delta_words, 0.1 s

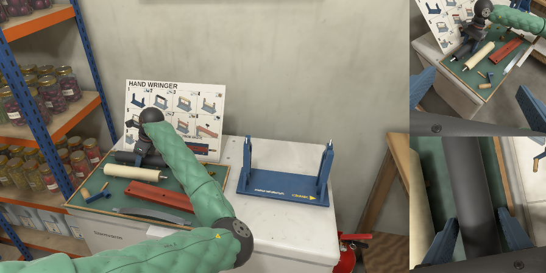R -291 708 865, -36 93 9, 25 0 97, 55. L -633 353 707, 76 59 26, 29 4 -96, 110. Base. Camera 735, -3 58 82, 100 6 0

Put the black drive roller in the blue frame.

R right 0 tipaway 0 B500500500
